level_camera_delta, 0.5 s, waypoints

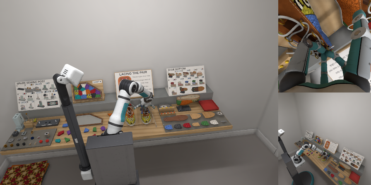R -3 1078 1491, -19 79 58, -5 -60 80, 2, tips 0 -11 132, 100 -32 139, 6 8 133, -5 4 134, -100 -33 139. Base. Camera 1203, -3 53 85, 100 5 0

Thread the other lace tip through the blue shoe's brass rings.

R500496500500500500511t500496501i512496490m502503500r496508499l488496490 B500499500
